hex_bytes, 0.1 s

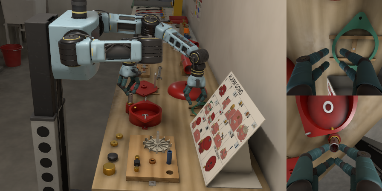R -47 631 1431, 0 100 0, -80 0 -59, 17, tips 19 -17 131, 19 17 131, -19 7 127, -19 -7 127. L 270 671 1430, 0 100 0, 100 0 -1, 24, tips 19 20 131, 19 -20 131, -19 -20 131, -19 20 131. Base. Camera 733, 2 41 91, 100 -4 0

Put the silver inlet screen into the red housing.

80280281D800800800F97800800800800800800800800800800800800800800800800800800C9A800800800800800800800800800800800800800800800
